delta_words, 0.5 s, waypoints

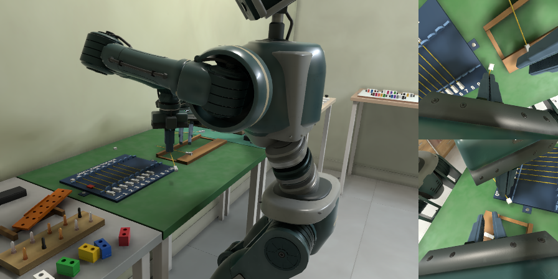R -69 373 1151, 1 69 -72, -100 1 -1, 19. L -116 380 1086, 0 100 0, 97 0 26, 1. Base. Camera 446, 1 30 95, 100 -4 0

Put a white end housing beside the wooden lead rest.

R away 3 tipaway 0 L left 126 down 10 near 3 ccw 40 tipleft 1 close 1 B500500500
